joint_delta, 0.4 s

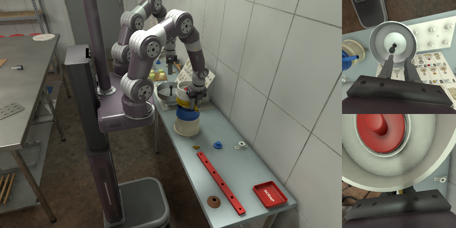R joints -21 18 40 98 20 24 93, 383 -34 1028, -1 14 -99, 100 0 -1, 19. L joints 34 28 25 99 6 32 -60, 378 388 1041, -1 -7 -100, 36 93 -7, 32. Torso joints 851. Base. Camera -42 -945 1688, 25 77 -58, 95 -30 1

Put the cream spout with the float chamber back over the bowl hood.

R503509514492522483475481 L571609491403505500589500 B500500500
